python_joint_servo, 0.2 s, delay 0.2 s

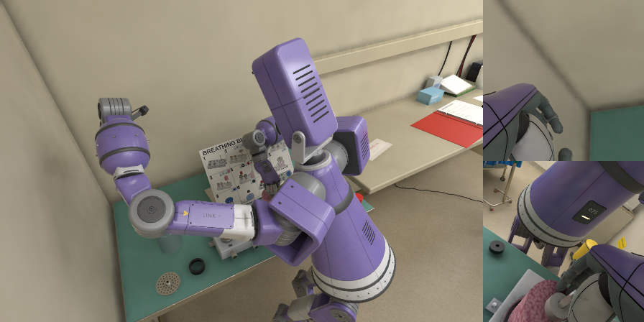R joints 94 48 -78 131 116 -84 -69, 243 -87 151, -2 -1 -100, -87 49 1, 43, tips 16 18 125, 24 76 126, 6 76 125, -10 41 61. L joints 131 45 -75 75 78 -89 29, 599 263 423, 0 0 -100, -100 0 0, 12, tips 17 -28 106, 17 -66 108, 6 -43 74, -10 -41 66. Torso joints 470. Base. Camera -140 592 910, 48 -63 -61, -82 -57 -7
right.servo_j([1.635, 0.829, -1.359, 2.284, 2.022, -1.459, -1.199])
right.gripper.move(0.043)
right.move_thumb(0.016, 0.018, 0.125)
right.move_index(0.024, 0.076, 0.126)
right.move_middle(0.006, 0.076, 0.125)
right.move_ring(-0.010, 0.041, 0.061)
left.servo_j([2.283, 0.785, -1.313, 1.317, 1.356, -1.550, 0.503])
left.gripper.move(0.012)
left.move_thumb(0.017, -0.028, 0.106)
left.move_index(0.017, -0.066, 0.108)
left.move_middle(0.006, -0.043, 0.074)
left.move_ring(-0.010, -0.041, 0.066)
torso.move(0.470)
base.move(0.000, 0.000, 0.000)

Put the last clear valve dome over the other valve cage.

right.servo_j([1.647, 0.828, -1.348, 2.286, 2.040, -1.466, -1.189])
right.gripper.move(0.044)
right.move_thumb(0.016, 0.017, 0.125)
right.move_index(0.024, 0.076, 0.125)
right.move_ring(-0.010, 0.040, 0.066)
left.move_thumb(0.017, -0.027, 0.106)
left.move_index(0.018, -0.066, 0.108)
left.move_ring(-0.010, -0.040, 0.065)
